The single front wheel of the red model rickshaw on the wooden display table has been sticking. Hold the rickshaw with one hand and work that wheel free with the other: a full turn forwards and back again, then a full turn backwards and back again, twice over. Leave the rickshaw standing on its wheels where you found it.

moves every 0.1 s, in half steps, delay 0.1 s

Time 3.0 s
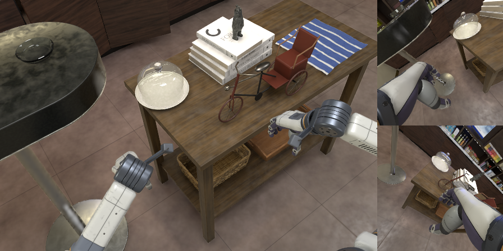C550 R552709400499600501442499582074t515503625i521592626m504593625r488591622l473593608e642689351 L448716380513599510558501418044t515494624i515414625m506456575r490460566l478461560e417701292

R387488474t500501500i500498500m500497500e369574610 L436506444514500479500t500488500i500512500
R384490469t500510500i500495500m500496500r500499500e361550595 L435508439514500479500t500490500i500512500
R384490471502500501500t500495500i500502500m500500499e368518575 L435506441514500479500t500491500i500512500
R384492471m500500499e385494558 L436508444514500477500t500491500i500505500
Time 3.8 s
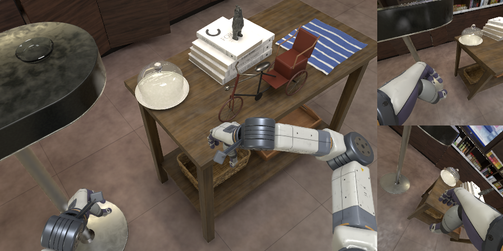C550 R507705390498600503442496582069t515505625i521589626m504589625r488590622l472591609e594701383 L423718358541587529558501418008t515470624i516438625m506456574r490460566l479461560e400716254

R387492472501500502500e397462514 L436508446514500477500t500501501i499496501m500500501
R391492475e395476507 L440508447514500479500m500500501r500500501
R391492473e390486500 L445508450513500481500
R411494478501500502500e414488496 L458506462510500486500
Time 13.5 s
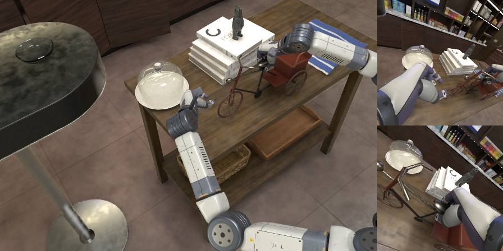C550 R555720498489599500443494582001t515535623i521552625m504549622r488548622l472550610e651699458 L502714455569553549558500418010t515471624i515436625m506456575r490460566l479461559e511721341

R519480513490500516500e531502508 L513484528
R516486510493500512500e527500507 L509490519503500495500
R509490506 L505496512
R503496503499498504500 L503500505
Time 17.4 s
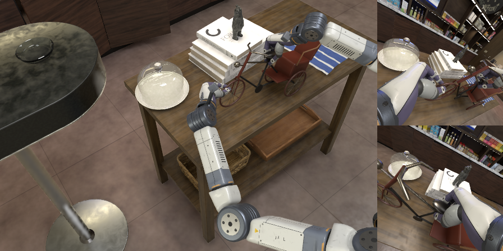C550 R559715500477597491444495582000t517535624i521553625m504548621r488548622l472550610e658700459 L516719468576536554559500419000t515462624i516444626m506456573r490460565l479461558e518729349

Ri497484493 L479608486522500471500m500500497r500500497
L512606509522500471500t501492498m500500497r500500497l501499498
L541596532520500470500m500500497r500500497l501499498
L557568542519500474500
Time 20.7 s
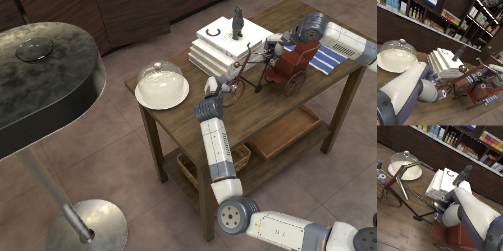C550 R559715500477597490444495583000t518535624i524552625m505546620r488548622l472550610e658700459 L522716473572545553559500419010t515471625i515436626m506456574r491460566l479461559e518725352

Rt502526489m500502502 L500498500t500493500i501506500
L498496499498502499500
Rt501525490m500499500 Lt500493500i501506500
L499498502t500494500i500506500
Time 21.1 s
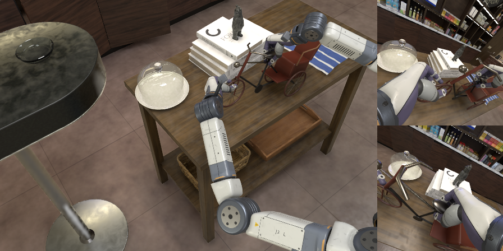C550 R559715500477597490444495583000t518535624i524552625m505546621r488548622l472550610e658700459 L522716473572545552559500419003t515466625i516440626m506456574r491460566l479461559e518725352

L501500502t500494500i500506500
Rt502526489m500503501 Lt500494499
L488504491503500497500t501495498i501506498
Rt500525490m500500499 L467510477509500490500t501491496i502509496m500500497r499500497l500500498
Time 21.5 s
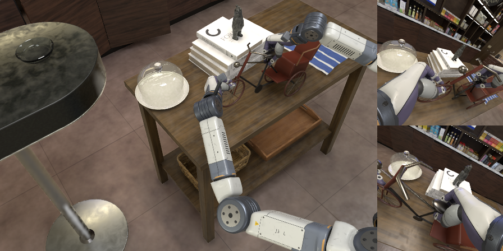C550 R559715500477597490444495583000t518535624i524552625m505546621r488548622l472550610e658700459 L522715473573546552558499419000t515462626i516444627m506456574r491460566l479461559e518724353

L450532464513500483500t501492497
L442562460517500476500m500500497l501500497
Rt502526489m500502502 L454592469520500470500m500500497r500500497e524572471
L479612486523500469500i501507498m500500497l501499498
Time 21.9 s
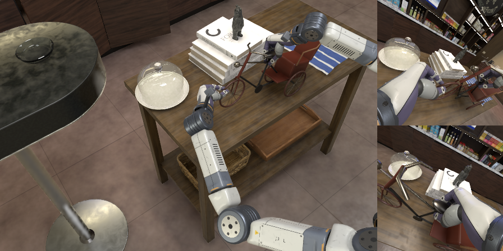C550 R559715500477597490444495583000t518535624i524552625m505546620r488548622l472550610e658700459 L514720467577533555558500419000t515462625i517445626m506456571r490460563l479461557e519731347

L515606512522500471500m500500497r500500497l500500498
R501500504503500503500t500525489m500499499 L547594535520500470500
L562566546520500472500m500500497r500499497l500500498
L562532546516498477500
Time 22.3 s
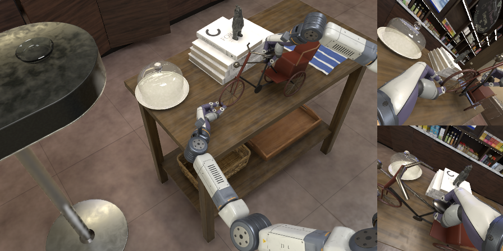C550 R559715500477597490444495583000t518535624i524552625m505547621r488548622l472550610e658700459 L515740468581507558558500419000t515462625i517444626m506456568r490460560l479461555e530746349

L545510533510498486500
L523500514504500493500i501508497m500499498r500499499l500499499
Rt502526489m500503502 L493500494498500501500
L469498477493500511500
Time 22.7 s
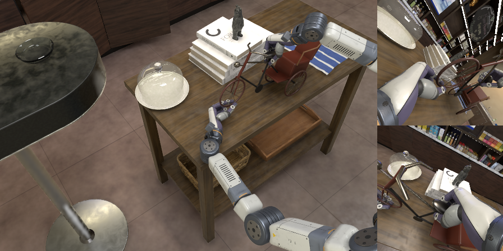C550 R560715501476597490444495583000t517535623i524552625m505546620r488548622l472550610e658700460 L524744475581493558558500419000t515462625i517444626m506456565r490459558l479460553e539751355

Rt501525490m500499500 L448482463487500519500
R498500499 L436456454483500524500
L443424458480500528500e421442456
Rt502526490m500503502 L464400474478502529500
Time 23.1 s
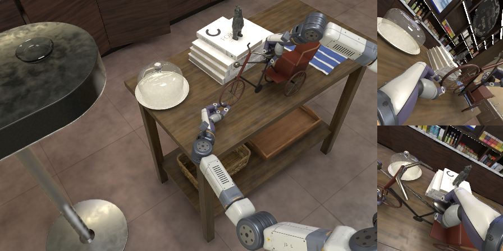C550 R559715501476597490444495583000t518535623i524552625m505546620r488548622l472550610e658700460 L516741469581507559559500419000t515462625i517444626m506455564r490458558l478459553e531747349

L497390497478502529500
L531396523480500530500
Rt500525490m500499499 L552420537480500528500
L556452540484500523500
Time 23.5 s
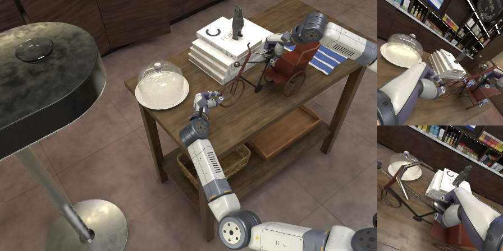C550 R559715500477597490444495583000t518535624i524552625m505546621r488548622l472550610e658700460 L513721467577532555558500419000t515462625i517444626m506455564r490458558l478459553e518732346

L542478530490500514500
Rt502526490m500503502 L521492516496500507500
hold
Rt500525490m500499500
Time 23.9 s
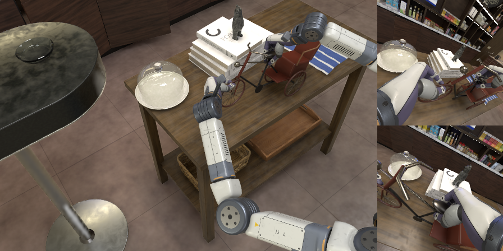C550 R559715501476597490444495583000t518535624i524552625m505546620r488548622l472550610e658700459 L522715473572545552559500419000t515462625i516444626m506455564r490458558l478459553e518724352

hold
hold
Rt502526490m500503502 Lt501494498i500506498
L501500502t500498499i500502499
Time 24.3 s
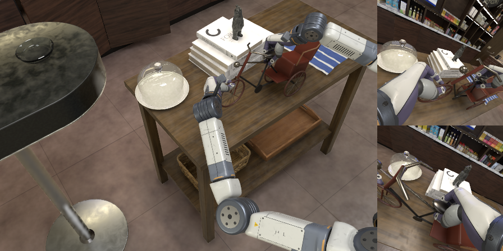C550 R559715500476597490444495583000t517535624i524552625m505545620r488548622l472550610e658700459 L521715472572545552559500419000t515462625i516444626m506455564r490458558l478459553e518724352

Rt500525490m500500499 Lt500501500i500499500
L500500500t500503500i500497500
L497500497t500505500i500495500
Rt502526490m500503503 L493502494501500498500t500508500i499491500m500500502r500500502l500500502
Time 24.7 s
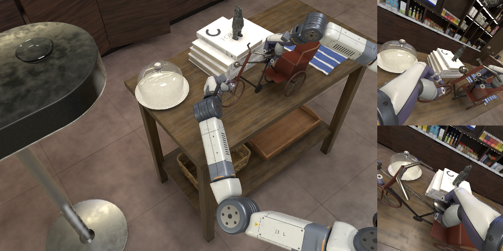C550 R559715501476597490444495583000t517535624i524552625m505545620r488548622l472550610e658700459 L522715473573545552558500419000t515464625i516443626m507455564r490458558l478459553e518724352

L477508484504500493500t500506500i499494500m500503505l500500503
Rt500525490m500499500 L460520473510500486500m500501504r500501506l500501503
L448548463516500479500
L448576463519500474500m500500502r500501505l500500502
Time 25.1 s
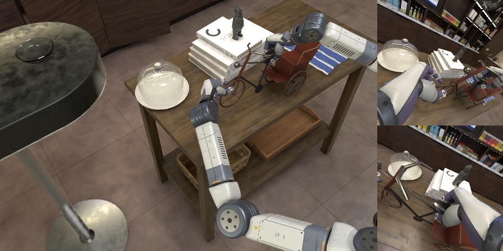C550 R559715501477597490444495583000t518535624i524552625m505545620r488548622l472550610e658700459 L518716470574540553558500419009t514471625i515436626m507457568r490459561l478460555e517727349

L468600479520500472500m500500502r500500502l500500502
Rt502526489m500504502 L496606499520500470500m500500502r500500502
L531598523520500470500i500501500m500500502l500500502
Rt500525490m500500499 L552582539520500472500m500500502l501500501e567554536
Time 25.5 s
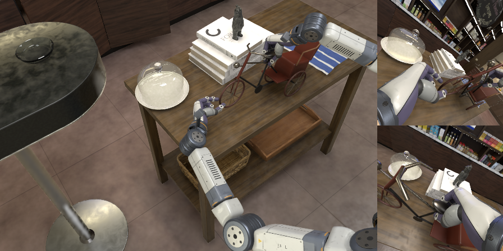C550 R559715500477597490444495583000t517535624i524552625m505545620r488548622l472550610e658700459 L511733465580518557558500419010t515471625i515435626m507457570r490459565l478460558e524741346

L561552543516500477500m500500502l501501502
L552524539513500483500m500500502l501501501
Rt502526490m500503503 L531504523509498490500m500500502
hold
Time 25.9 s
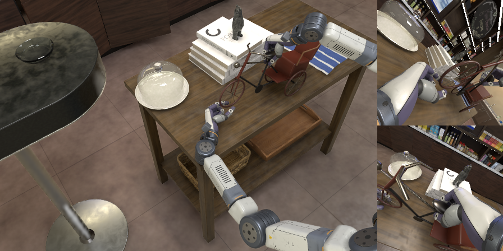C550 R559715501477597490444495583000t517535624i524552625m505545619r488548622l472550610e658700459 L522744473581497558558500419009t515471625i515436626m507457572r490460566l479461559e536749353

L498500499500500500500
Rt500525490m500499499 L498500499
L500500500
hold
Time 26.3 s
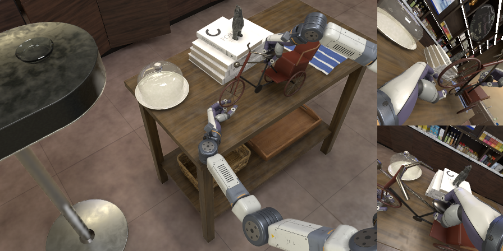C550 R559715500477597490444495583000t518535624i524552625m505546620r488548622l472550610e658700459 L523744474581495558558500419009t515471625i515436626m507457574r490460566l479461559e538750354

Rt502526489m500503502 Lt500494500i500506500
L501502502
L501502502501498498500t500494500i500506500
Rt500525490m500499499 L503500503t500494500i501507500
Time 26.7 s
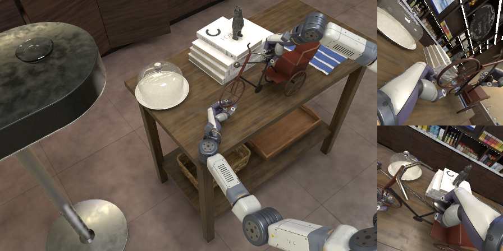C550 R559715501476597490444495583000t518535624i524552625m505546620r488548622l472550610e658700459 L523744474581495558558500419004t515467625i515440626m507457574r490460566l479461559e538750354

Lt500495500i501506500
L500500500t500495499i501507499
Rt502526490m500503503 L488500491497500503500t501496498
L469496477493500511500t501492497i501509497m500500498r500500497l500500498
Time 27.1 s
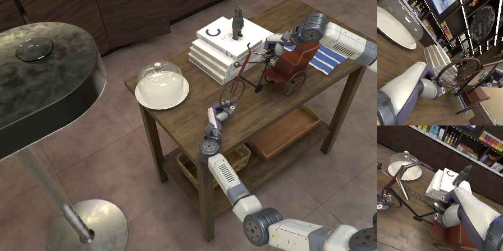C550 R559715501476597490444495583000t517535624i524552625m505545619r488548622l472550610e658700459 L524744474581494559559500419000t515463625i516445627m507457574r490460566l479461559e538750354

L450478464487502519500m500500497
Rt499525490m500500499 L438450454483502524500t501490498i502510497m500500497l501500497
L446420461480500528500m500500497r500500497
L469398477480500530500m500500497l501499498
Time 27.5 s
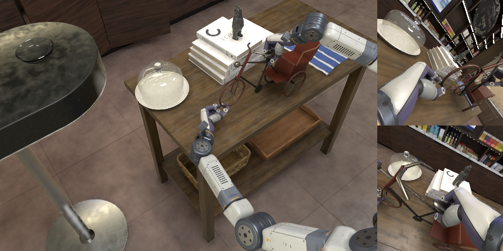C550 R559715500476597490444495583000t518535624i524552625m505546620r488548622l472550610e658700460 L515740468581508558558500419000t515463624i516445626m507457571r490460563l479461557e530746349

Rt502526489m500503502 L503392503478500529500t501492497m500500497r500500497l500500498e440416492
L536398526478500529500e457412513
Rt500525490m500499500 L554424539481500526500m500500497r500500497l500500498e476424529
L558454540484500521500
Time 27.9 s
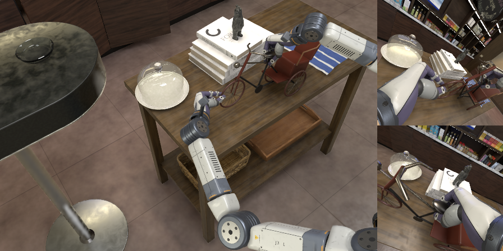C550 R559715500476597490444495583000t517535624i524552625m505546620r488548622l472550610e658700459 L514721467576533555559500419000t515462625i517445627m507457568r490460560l479461555e517731346

L543480532490500514500
L521494516496500507500m500499498r499499499l500499499
Rt502526489m500503502
hold
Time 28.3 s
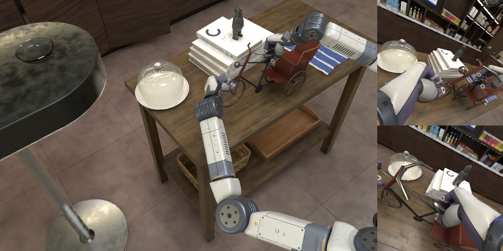C550 R559715501476597490444495583000t517535624i524552625m505545620r488548622l472550610e658700459 L522715473572546552559500419000t515463624i517445627m507456565r490460559l479460553e517723351

Rt500525491i495483493m500500499 L500500500r500498499l500499499
hold
Lt501494498i501508497r500499499
Rt503526489m500503503 Lt500498499i500503499r500501500
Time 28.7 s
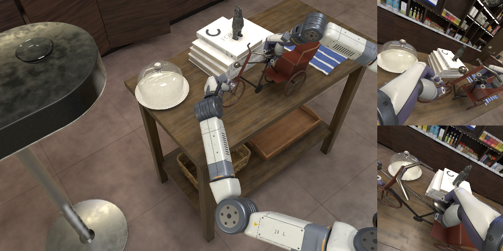C550 R559715500476597490444495583000t516535624i523553626m505545619r488548622l472550610e658700459 L522715473572546553559500419000t515463624i517445627m507456564r490458557l478459552e517723351

L501500502t500501500i500499500l500501501
Rt501525490m500500501 Lt500503500i500497500r500501501
L500500500t500505500i500495500
L497500497t500510500i499489499m500500502r500502503l500500502
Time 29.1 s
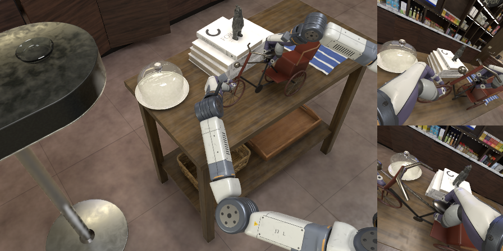C550 R559715501477597490444495583000t517535624i523553626m505545620r488548622l472550610e658700459 L522715473572545553559500419000t515464624i516444627m507456564r490459558l478459553e517723352

L493502494501500498500t500506500i499492499m500503504r500502503
L477506484504500493500t500502500i499495499m500501507r500500506l501502503
Rm500500499 L458518470510500486500i499500500m499499505r500499504l501502503
L444546462516500479500m500500504r500499503l501501503
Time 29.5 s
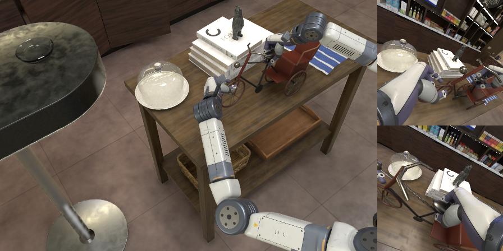C550 R559715501477597490444495583000t517535624i523553626m505545620r488548622l472550610e658700459 L521716472573544553559500419010t515472624i516435625m507458568r490461561l478460555e517724350

L446576463519500474500m500500502r500500502
Rt503526490m500504503 L467598477520500470500m500500502r500500502l500500502
L495608497520500470500m500500502
Rt501525490m500500501 L530600520522500471500l500500502
